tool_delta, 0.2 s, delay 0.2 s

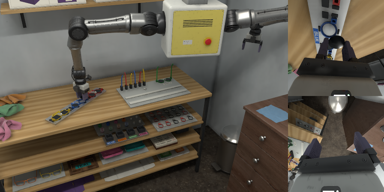R 745 653 1749, 0 100 0, 89 0 -45, 94. L -400 892 1492, -1 100 0, 84 1 -54, 41. Base. Camera 959, 0 51 86, 100 0 0

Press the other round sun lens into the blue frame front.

R501500500 L505474518499501499495 B500500500
